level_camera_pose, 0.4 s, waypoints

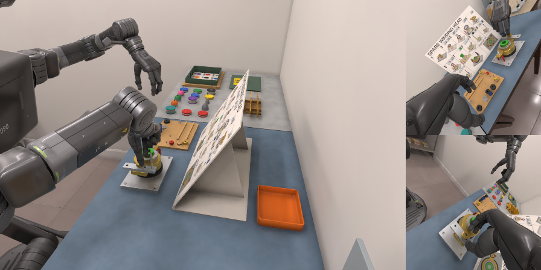R -150 433 624, 4 100 3, -12 -2 99, 24, tips 15 27 125, 24 66 125, 6 66 125, -10 40 66, -22 39 59. L -192 371 976, 0 100 0, -82 0 57, 61, tips 15 -9 124, 24 -85 126, 6 -85 125, -10 -40 66, -21 -40 59. Base. Camera 533, 2 50 87, 100 -3 0
R462608406504600503488498599024t500500500i500500500m500500500r500500500l500500500 L452593494500600500418500557061t500500500i500500500m500500500r500500500l500500500 B500500500

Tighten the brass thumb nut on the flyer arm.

R461609406507600507443498582024 Lr500500499l499500499
